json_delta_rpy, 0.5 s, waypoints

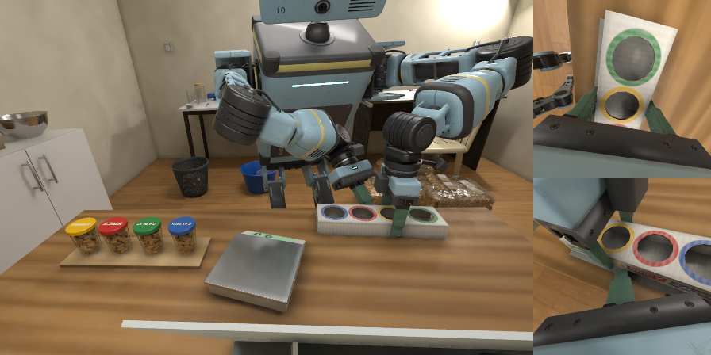R 422 47 16, 70 21 -68, 29 -96 0, 0. L 485 63 22, 1 -1 -100, 95 -32 2, 75. Base. Camera 912 -284 377, -89 13 -44, 17 98 -5

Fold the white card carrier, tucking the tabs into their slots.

{"right": {"position": {"x": -7.3, "y": -27.0, "z": 44.1}, "rotation": {"roll": -0.1, "pitch": 0.1, "yaw": -0.1}}, "left": {"position": {"x": 0.2, "y": -0.1, "z": -7.0}, "rotation": {"roll": 0.5, "pitch": 1.2, "yaw": -0.3}, "grip": 0.65}, "base": {"forward": 0.3, "left": 0.5, "turn_left": 0.0}}
